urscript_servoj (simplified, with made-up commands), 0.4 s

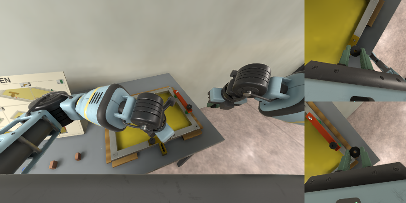R joints 91 60 -66 126 -115 94 69, 468 -285 156, 37 -7 -93, -15 -99 1, 26. L joints 95 15 -80 123 -115 90 49, 350 -47 123, 19 -28 -94, -82 -57 0, 26. Torso joints 455. Base. Head 0 48. Camera 162 -1 519, 67 0 -74, 0 -100 0
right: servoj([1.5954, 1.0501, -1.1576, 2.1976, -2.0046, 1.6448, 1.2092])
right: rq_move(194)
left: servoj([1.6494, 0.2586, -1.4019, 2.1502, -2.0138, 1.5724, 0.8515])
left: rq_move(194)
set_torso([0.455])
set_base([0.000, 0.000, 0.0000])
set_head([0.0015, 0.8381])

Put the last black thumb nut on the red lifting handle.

right: servoj([1.6266, 0.8269, -1.1882, 1.9435, -2.0445, 1.6100, 1.0365])
right: rq_move(255)
left: servoj([1.5795, 0.2729, -1.4750, 2.1271, -2.1198, 1.5122, 0.8311])
left: rq_move(255)
set_base([0.000, 0.000, 0.0003])
set_head([0.0029, 0.8387])
